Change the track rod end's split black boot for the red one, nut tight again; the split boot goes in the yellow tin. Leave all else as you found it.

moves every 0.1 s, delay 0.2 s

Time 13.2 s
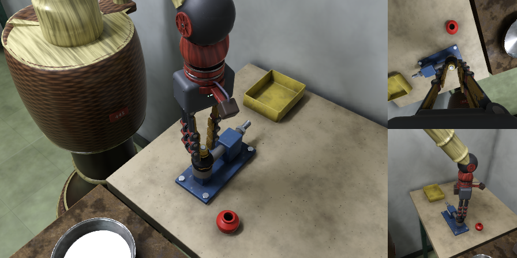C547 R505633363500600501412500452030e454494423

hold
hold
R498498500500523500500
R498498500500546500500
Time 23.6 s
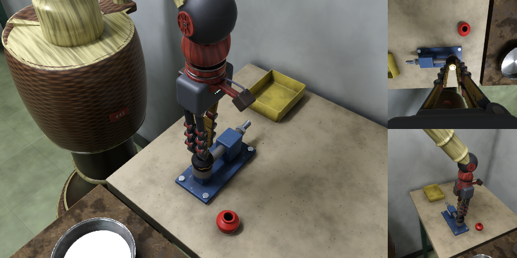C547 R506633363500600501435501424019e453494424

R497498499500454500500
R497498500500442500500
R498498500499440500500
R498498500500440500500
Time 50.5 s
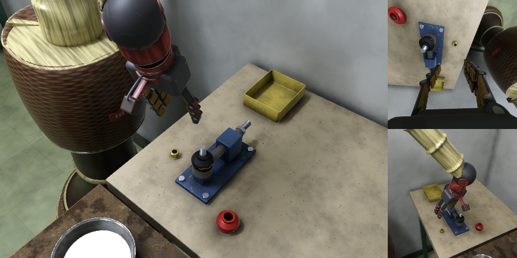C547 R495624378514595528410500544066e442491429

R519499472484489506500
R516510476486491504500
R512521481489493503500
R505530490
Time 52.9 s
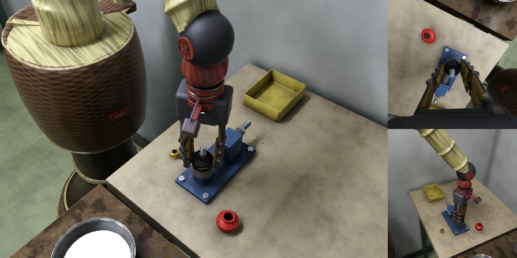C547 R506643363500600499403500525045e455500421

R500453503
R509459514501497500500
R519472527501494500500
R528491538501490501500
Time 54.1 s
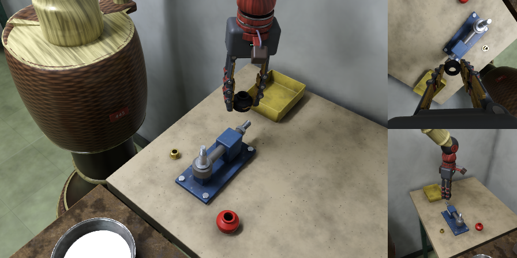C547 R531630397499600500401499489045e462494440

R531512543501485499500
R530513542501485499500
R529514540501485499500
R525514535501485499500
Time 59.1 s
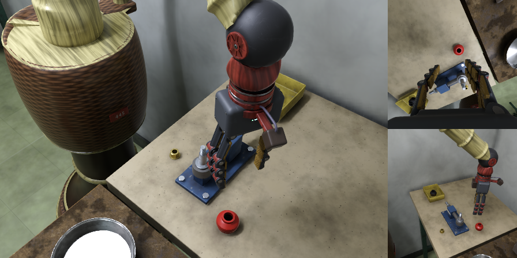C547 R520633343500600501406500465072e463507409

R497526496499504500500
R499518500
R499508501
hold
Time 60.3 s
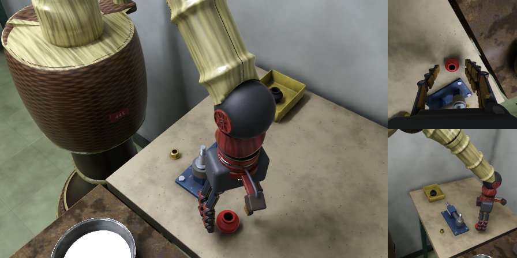C547 R518655337500600500404500471072e468518401

R498505501500500499500
hold
hold
R499499500
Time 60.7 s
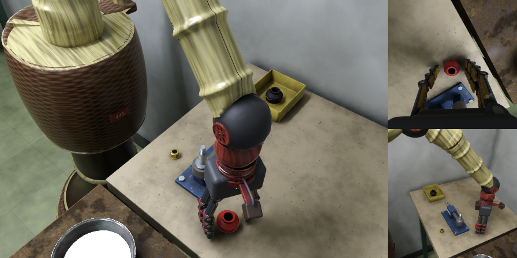C547 R518659337500600500404500471064e469520400

hold
hold
hold
R499484501
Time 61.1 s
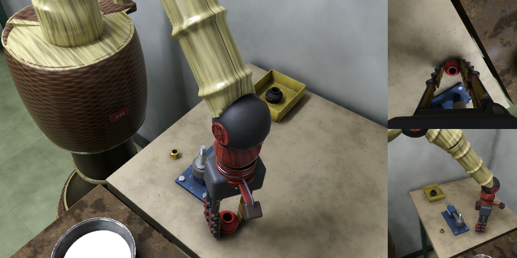C547 R518659337500600500404500471045e469520400

R499468502
R498451504
R494445510
R491442517500501500500
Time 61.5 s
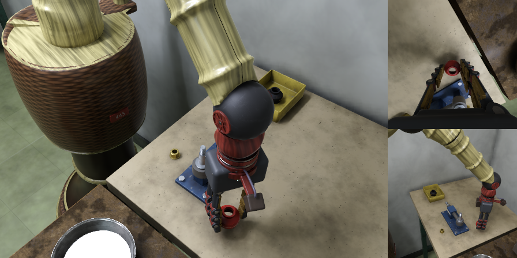C547 R518649337501600500404500471045e466514404

R487446525501502501500
R482457535501502501500
R479469542501502501500
R478483543501502500500
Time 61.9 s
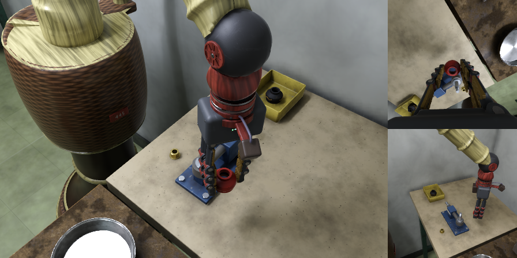C547 R513628347500600499404500473045e457500416

R481493538501502500500
R487505525
R493511513501501501500
R497509503
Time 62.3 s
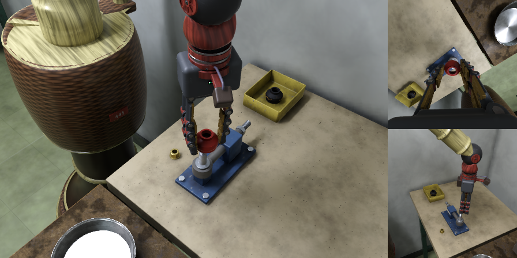C547 R506624362501600499403500475045e450493427

R498503501
hold
hold
hold
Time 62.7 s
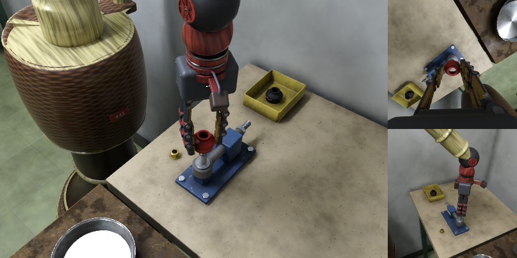C547 R506627363500600500403500476045e451494427

R499507500
R499516500
R499523500
R499523500
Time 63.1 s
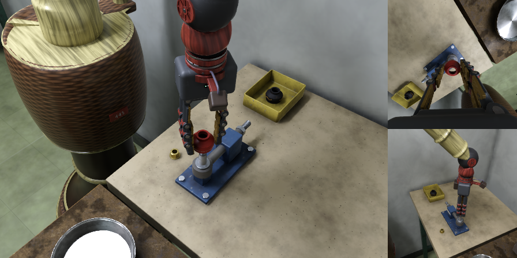C547 R506630363500600500403500476045e452495425

R499523501
R499521501
R498516500
R498510500
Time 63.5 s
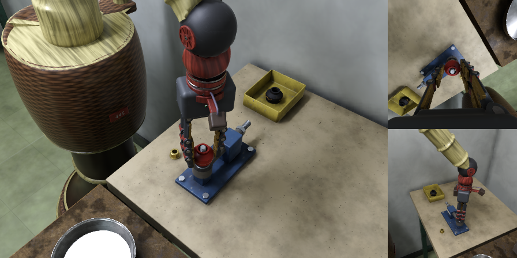C547 R506640363500600500403500476045e455499421

R498504500
hold
hold
R499501501500501500515
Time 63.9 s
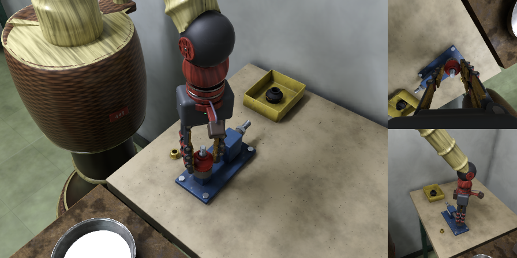C547 R506643363500600500403500476045e456500420

R499500501
hold
R498497501
R498487501
R499473500
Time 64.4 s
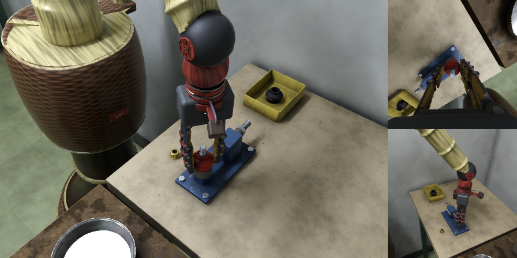C547 R506643363500600500403500477045e456500421

R498458501
R493454507500500500480
R482465520500501500500
R472485532501503500500
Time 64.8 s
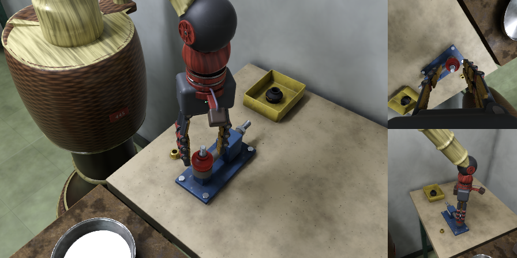C547 R506631363500600499403500477060e451494427

R467507538501506500500
R470521535501508500500
R478535525501509500500
R486543515501509501500
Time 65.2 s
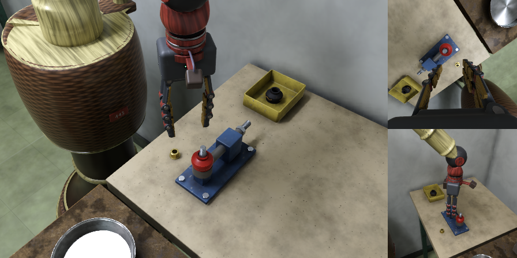C547 R495627376501600499402501482051e442489437

R493543507501509501500
R497535503500508500500
R498525501499507500500
R497516502499505500500
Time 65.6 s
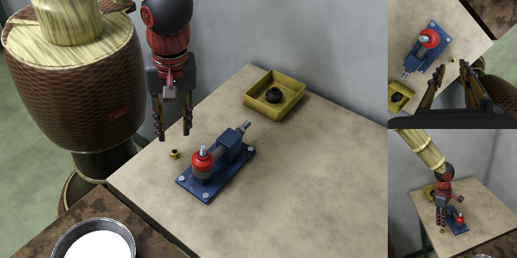C547 R491645381500600500400500495040e447495431

R498507501
hold
R499499500
hold
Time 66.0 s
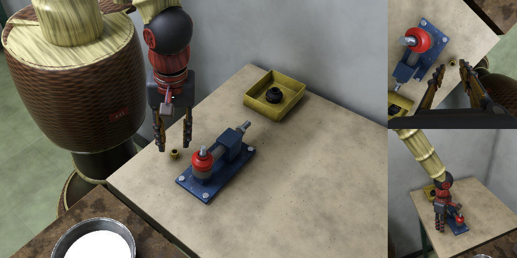C547 R490651382500600500400500501040e449497429

R499500500500501500500
R499503500500507500500
R499507500500514499500
R499510500500517499500
R498511500500516500500
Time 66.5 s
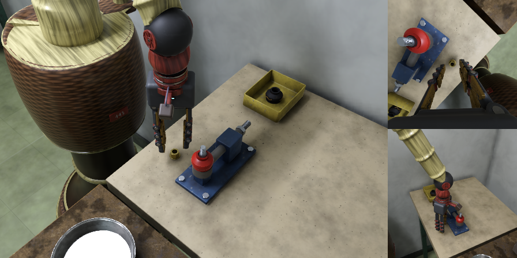C547 R490652382500600500400500507040e450498428

R498510500500510500500
R499508500500504500468
R499506500
R499504500
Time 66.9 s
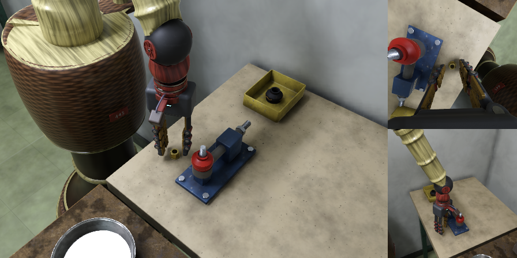C547 R490657382500600500403500525040e452500425

R498502500
hold
hold
hold
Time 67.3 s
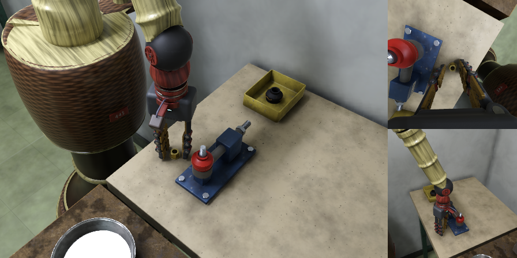C547 R490659382500600500403500526032e453501424

hold
hold
R499485500
R500470500
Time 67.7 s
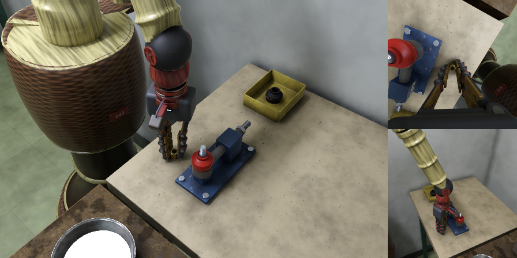C547 R490659382500600500403500525018e453501424

R502454498500495499500
R503447495500489500500
R507444489500482500500
R513447483501477500500
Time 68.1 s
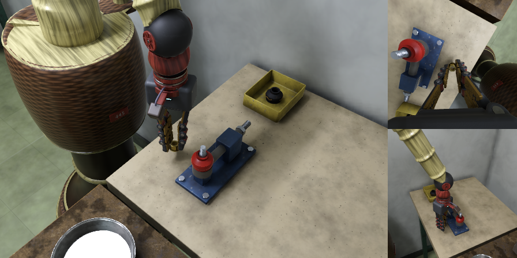C547 R491646381501600499402501521018e446493432

R521455474501474500500
R526466467500473501500
R526482467500473500500
R522494472500474500500
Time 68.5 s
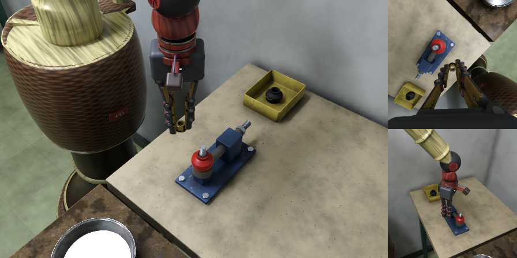C547 R497626373501600500401501489018e445490433

R513505483500479499500
R505509492499485499500
R500507498499492499500
hold
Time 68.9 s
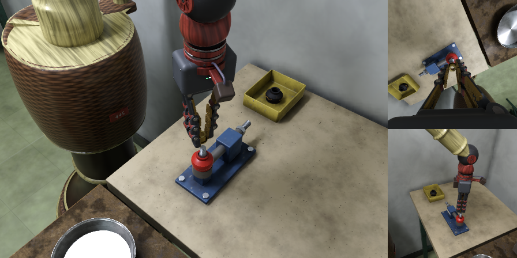C547 R506626363500600501410500457018e451493427

R499498500
R499499500500500500500
hold
hold
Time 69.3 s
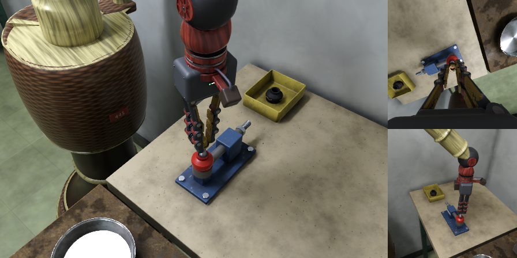C547 R506627363500600500412500453018e451493427

R498502500
R498505500
R499508500
R499507500
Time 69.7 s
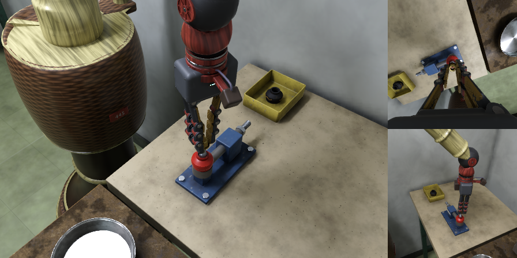C547 R506628363500600500412500453018e451494426

R499508501
R498507501
hold
hold
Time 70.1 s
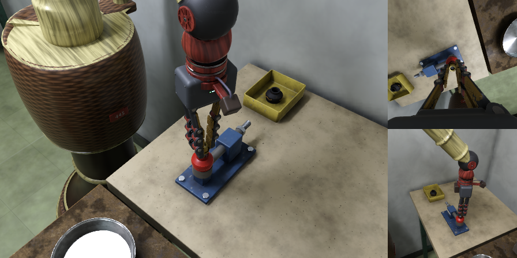C547 R506632363500600500412500453018e453495425

R498501500500523500500
R498501500500546500500
R498501500500558500500
R499501500500560500500
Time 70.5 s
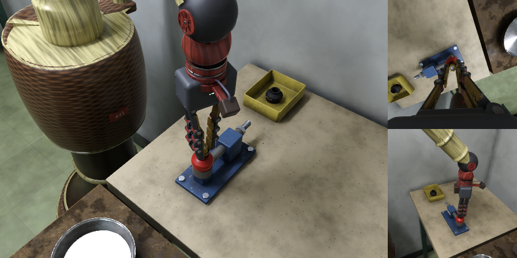C547 R506632363500600500404500472018e453495424

R499501500500560500500
R499501500500560500500
R499501500500560500500
R500501500500560500500
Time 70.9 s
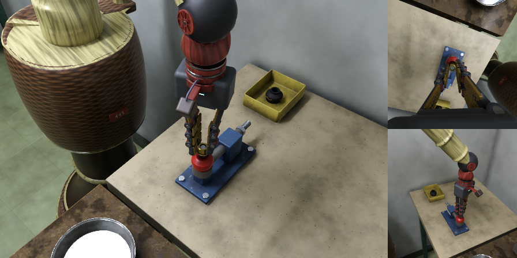C547 R506632363500600500414500552018e453495424

R500501500500560500500
R500501500500560500500
R500501499500560500500
R500501499500559500500
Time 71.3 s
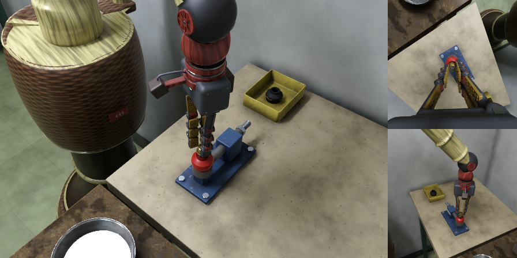C547 R505632363500600500481500598018e453496424

R500501499499559500500
R500501499499560500500
R500501498499560500500
R500501498499560500500
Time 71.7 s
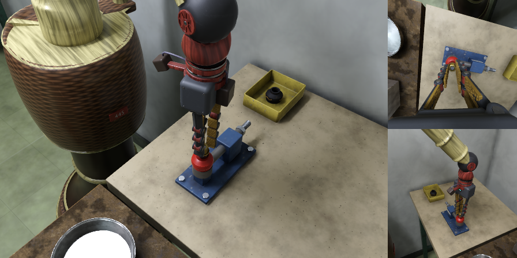C547 R506632363499600500560500580018e453496424

R500501498499560500500
R499501498499560500500
R499501498499560499500
R499500498499560500500
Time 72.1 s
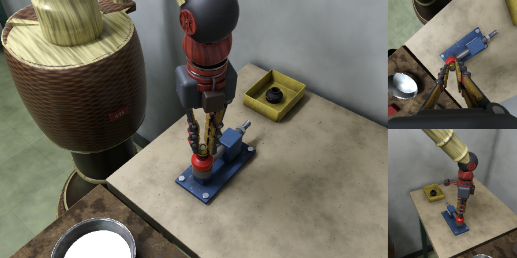C547 R506632363499600501600501509018e453496424

R499500498499560500500
R498500498499559500500
R498500498499559500500
R498500498499560500500
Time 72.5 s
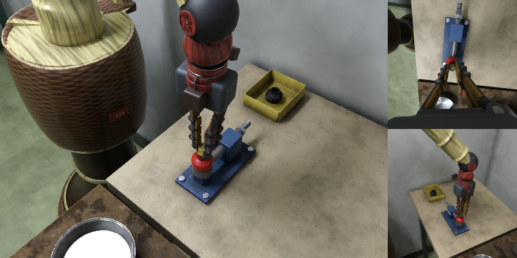C547 R506632363500600501573501432018e453496424

R498500498499560500500
R498500499499558501512
R497500499500548501500
R497499499500536500500
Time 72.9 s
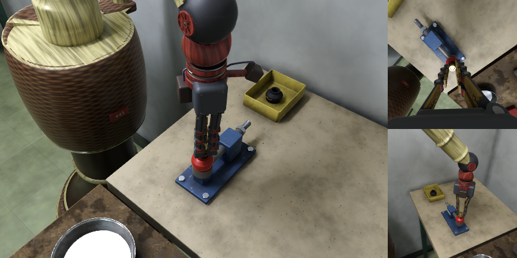C547 R506632363501600501499501400018e453496424

R497499499499520500500
hold
hold
R500498501500500500500
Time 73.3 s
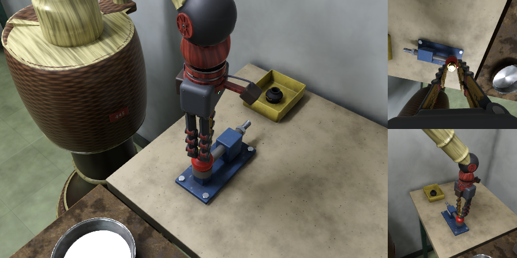C547 R506633362500600500457500410030e453495424

hold
hold
hold
hold
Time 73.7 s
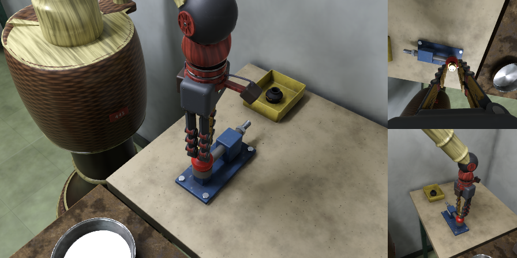C547 R506633363500600500457500410030e453495424

R498498500500477500500
R498499500500454500500
R498499500500442499500
R498499501500441499500
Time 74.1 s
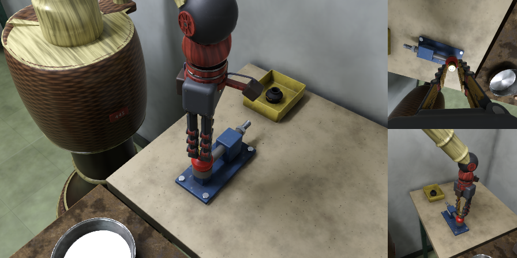C547 R506633363500600500486500401030e453495424

R498498501500441500500
R499498501500441500500
R499498500500441500500
R499499500500441500500
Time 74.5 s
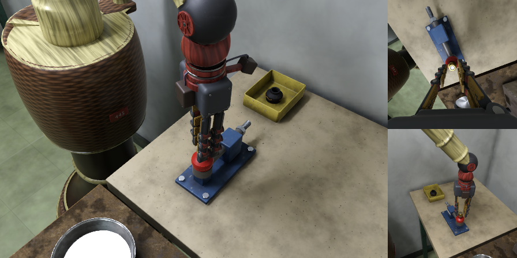C547 R506633363500600500564500423030e453495424

R498499500500441500500
R498498500500441500500
R498498500500441500500
R499498501500441500500
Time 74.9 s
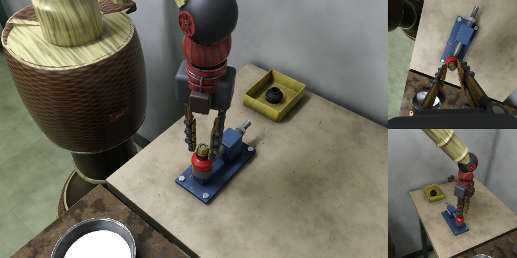C547 R506633363500600500600500496030e453495424

R499499501501441500500
R499498500501441500500
R498499500500441499500
R498498500500441499500
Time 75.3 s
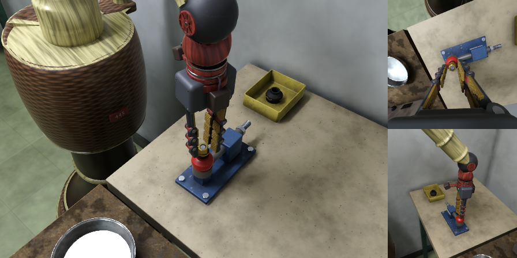C547 R506633363499600500570500572030e453495424

R498498501500441500500
R499498500500441500500
R499499500500441500500
R499499500500441499500
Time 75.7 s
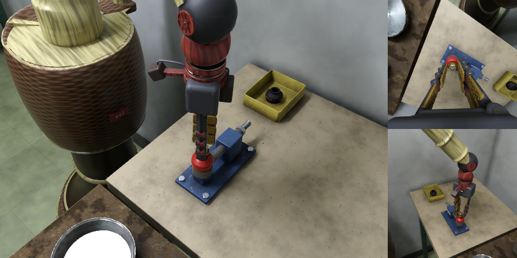C547 R506633363500600500493500600030e453495424

R499498500500441499500
R498498500500441500500
R498498500500441500500
R499499500500441499478
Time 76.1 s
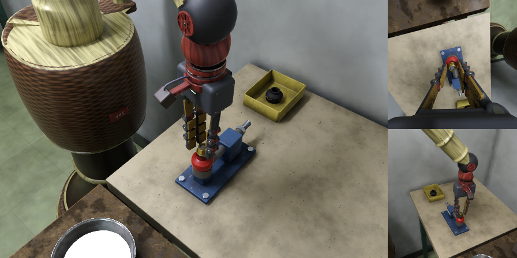C547 R506633363500600500422500562030e453495424

R499499500500443499500
R498498500500448500500
R498498501500467500500
R499498501500487500500
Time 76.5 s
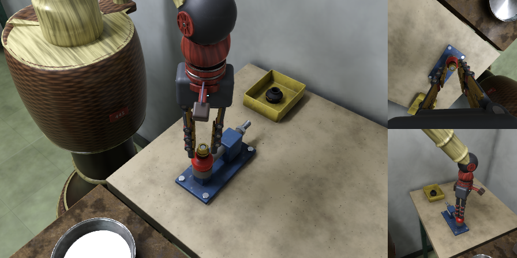C547 R506633363500600500401500487030e453495424

hold
hold
R498499500500500499500
hold
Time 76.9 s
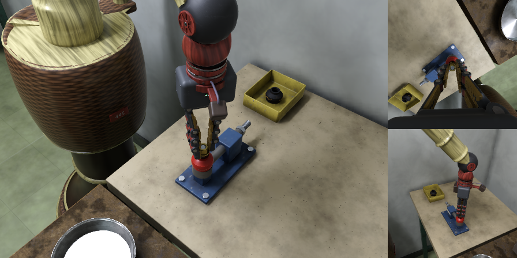C547 R506633363500600500403500476019e453495424

hold
R498499500500523500500
R498499500500547500500
R498499500500558500500
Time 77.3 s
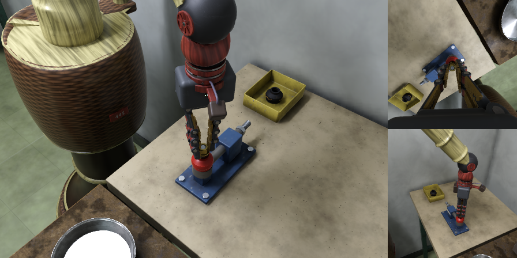C547 R506633363500600500401500486018e453495424

R498499500500559500500
R498499500500559501500
R498499500500559501500
R498499500500559500500
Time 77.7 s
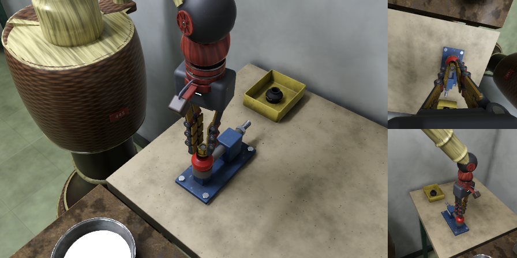C547 R506633363500600500423500564018e453495424

R498499500500559500500
R498499500500559500500
R498499500500559500500
R498499500500559500500
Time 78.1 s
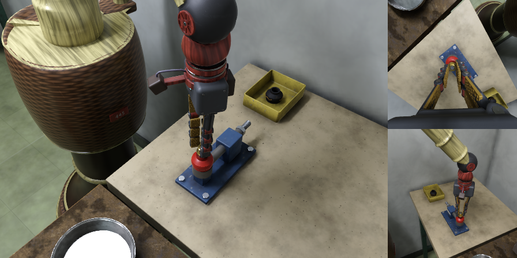C547 R506633363500600500495500600018e453495424

R498499500500559500500
R498499500500559500500
R498499500500559500500
R498499500500559500500
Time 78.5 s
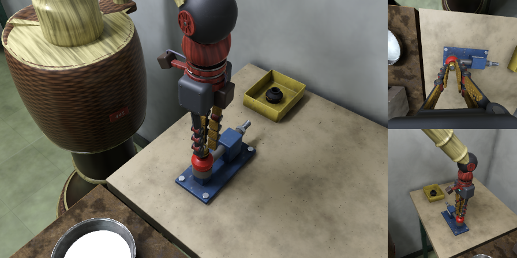C547 R506633363500600500571500571018e453495424

R498499500500559500500
R498499500500559500500
R498499500500560500500
R498499500500560500500
